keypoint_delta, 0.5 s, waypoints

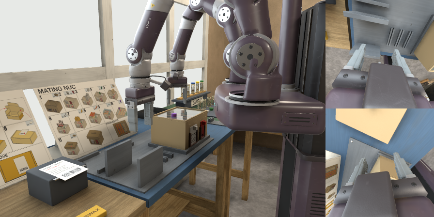R 69 234 1234, 0 100 -1, 100 0 7, 70. L -72 223 784, 0 100 1, 54 0 84, 70. Base. Camera 379, 0 21 98, 100 1 0

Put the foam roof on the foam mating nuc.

R514535649514501554488500449 L500500500 B500500500
